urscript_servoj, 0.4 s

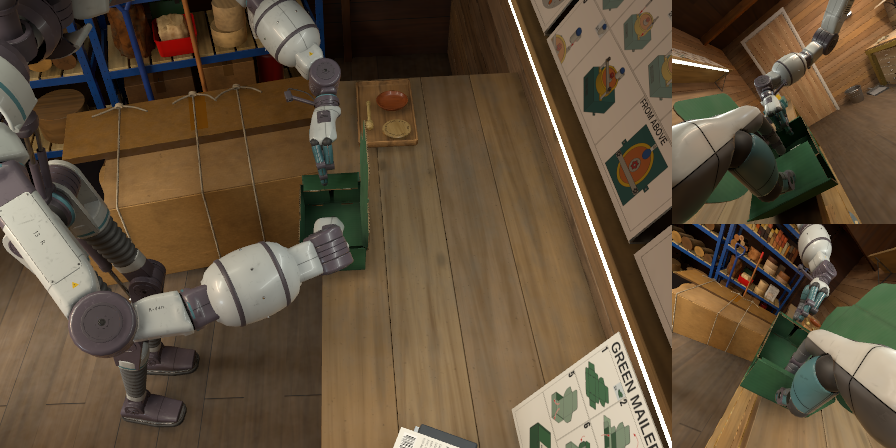R joints 54 40 -53 83 99 -67 -69, 666 -132 50, 1 17 -99, -2 99 17, 0, tips 21 46 152, 26 69 153, 9 56 78. L joints 87 51 -107 93 -22 32 85, 635 101 102, 6 -42 -90, -12 90 -43, 16, tips 24 -36 151, 22 -91 155, 9 -54 91. Torso joints 560. Base. Camera 826 -1172 1278, -9 68 -73, 100 8 -5
servoj([0.9360, 0.6903, -0.9300, 1.4470, 1.7238, -1.1676, -1.1969]) # right
rq_move(255) # right
set_thumb([0.021, 0.046, 0.152]) # right
set_index([0.026, 0.069, 0.153]) # right
set_middle([0.009, 0.056, 0.078]) # right
servoj([1.5104, 0.8856, -1.8698, 1.6269, -0.3802, 0.5614, 1.4786]) # left
rq_move(220) # left
set_thumb([0.024, -0.036, 0.151]) # left
set_index([0.022, -0.091, 0.155]) # left
set_middle([0.009, -0.054, 0.091]) # left
set_torso([0.560])
set_base([0.000, 0.000, 0.0000])

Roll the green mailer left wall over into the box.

servoj([0.9417, 0.6826, -0.9282, 1.4304, 1.7329, -1.1775, -1.2051]) # right
set_thumb([0.026, 0.076, 0.139]) # right
set_index([0.029, 0.044, 0.141]) # right
set_middle([0.009, 0.055, 0.080]) # right
servoj([1.4211, 0.8692, -1.7941, 1.5812, -0.3263, 0.5840, 1.3919]) # left
rq_move(194) # left
set_thumb([0.020, -0.024, 0.153]) # left
set_index([0.022, -0.090, 0.155]) # left
set_middle([0.009, -0.055, 0.093]) # left
set_torso([0.558])
set_base([0.000, 0.000, 0.0005])
